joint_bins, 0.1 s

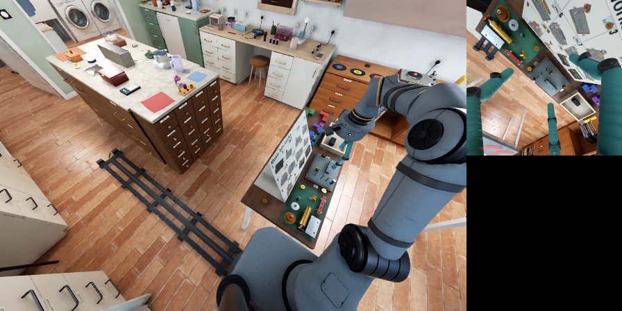R joints 19 -41 23 90 -22 79 0, 554 94 275, 0 0 -100, 0 100 0, 128. Torso joints 863. Base. Camera -2 210 826, 47 32 -82, 57 -82 0

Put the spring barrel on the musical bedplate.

128 127 128 129 128 127 129 239 128 128 128 128
